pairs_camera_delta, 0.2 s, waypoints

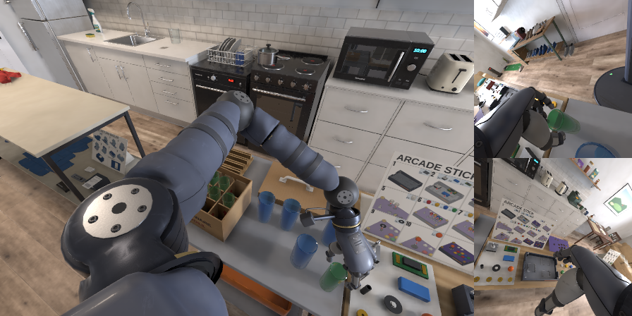R 452 172 119, 0 74 67, 81 -39 43, 96, tips 15 -12 123, 21 106 124, 4 106 125, -13 107 122, -28 104 102. L 265 292 519, 0 74 67, -37 -62 69, 32, tips 15 -14 124, 15 -79 126, 7 -43 74, -10 -40 66, -21 -39 59. Base. Head 54 42. Camera 1477, 0 -74 -67

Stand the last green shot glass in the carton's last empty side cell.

R: position x=+0 y=+0 z=+0 | L: position x=+0 y=+3 z=+3 rotation rx=+0.0 ry=-0.1 rz=-0.1 grip=+1 thumb thumb_x=+0 thumb_y=+0 thumb_z=+0 index index_x=+0 index_y=+0 index_z=+0 middle middle_x=+0 middle_y=+0 middle_z=-1 ring ring_x=+0 ring_y=+0 ring_z=+0 little little_x=-1 little_y=+0 little_z=-1 | base forward=+0 left=+0 turn_left=+0.0 | head pan=-0.1 tilt=+0.0
